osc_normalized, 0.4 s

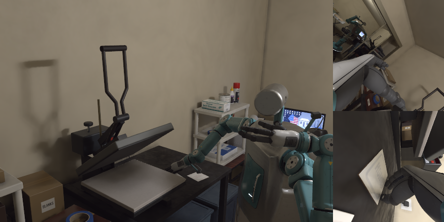R 422 -535 15, 31 -61 -73, 93 36 9, 25, tips 14 27 125, 20 67 125, 4 67 126. L 271 334 596, 64 -76 12, -76 -65 -3, 96, tips 15 12 123, 21 -106 124, 4 -106 125. Camera 641 1216 880, -10 -96 -25, -100 10 1

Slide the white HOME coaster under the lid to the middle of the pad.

[-0.153, 0.421, 0.001, -0.008, 0.000, -0.093, 0.46, 0.003, -0.005, -0.007, 0.000, 0.000, 0.000, 0.000, 0.000, 0.000, 0.000, 0.000, 0.000, 0.000, 0.000, 0.000, -1.00, 0.000, 0.000, 0.000, 0.000, 0.000, 0.000, 0.000, 0.000, 0.000]
